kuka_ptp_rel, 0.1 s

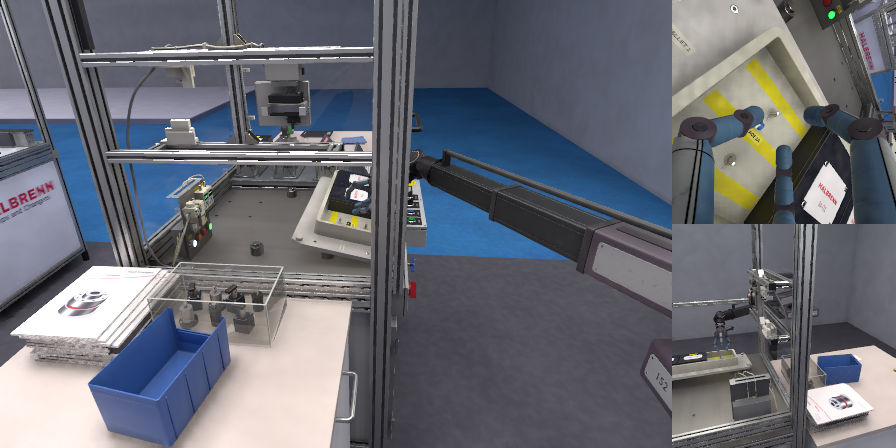R joints 58 223 229 49 -63 -7, 719 -767 141, 81 -4 -58, 24 -89 39, 45, tips 0 -31 147, 26 15 147, -27 15 146. Torso joints 605. Camera 608 503 669, 12 -90 -43, -99 -12 -3

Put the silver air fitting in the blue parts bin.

PTP_REL {A1 -0.13, A2 0.4, A3 0.4, A4 -0.05, A5 0.10, A6 0.09}
GRIP(46.0)
